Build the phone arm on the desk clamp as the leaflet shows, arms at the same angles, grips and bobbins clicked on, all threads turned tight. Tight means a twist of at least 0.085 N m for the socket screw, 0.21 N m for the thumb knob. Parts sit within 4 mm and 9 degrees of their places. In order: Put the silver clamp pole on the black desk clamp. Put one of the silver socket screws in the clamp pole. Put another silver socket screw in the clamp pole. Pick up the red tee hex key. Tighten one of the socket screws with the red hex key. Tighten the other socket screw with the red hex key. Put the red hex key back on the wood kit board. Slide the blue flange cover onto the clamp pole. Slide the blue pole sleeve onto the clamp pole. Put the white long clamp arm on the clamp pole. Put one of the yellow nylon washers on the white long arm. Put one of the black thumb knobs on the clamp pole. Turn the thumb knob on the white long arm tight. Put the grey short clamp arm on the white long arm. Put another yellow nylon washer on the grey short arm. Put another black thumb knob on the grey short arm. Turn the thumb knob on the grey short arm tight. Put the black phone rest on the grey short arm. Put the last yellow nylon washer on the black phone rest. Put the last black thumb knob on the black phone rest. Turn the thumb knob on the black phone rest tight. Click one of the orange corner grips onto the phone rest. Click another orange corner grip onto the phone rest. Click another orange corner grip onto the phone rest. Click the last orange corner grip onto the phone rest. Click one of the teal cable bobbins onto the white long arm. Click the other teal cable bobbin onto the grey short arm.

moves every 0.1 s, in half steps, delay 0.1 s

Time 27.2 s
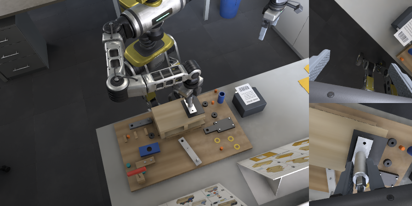C557 R513736394500600500569500572023e445674373 L608704464500600500434500425110e589651534

R504504501490500510500
R504502501493498510500
R501504501
R501506501
R500506503
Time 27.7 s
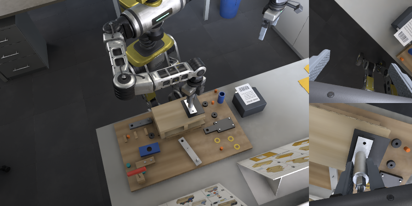C557 R514737395493600494568509572023e451673374 L608704464500600500434500425110e589651534

R502502504
R500502503503500494500
R497504500505500491500
R497506497510502490500
R497506497508502491500
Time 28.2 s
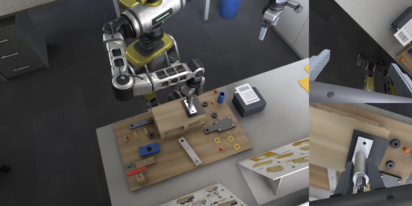C557 R514738395496600496568506573023e449674373 L608704464500600500434500425110e589651534

R499506499505500494500
R499504499
R500506500
hold
hold
R500504500
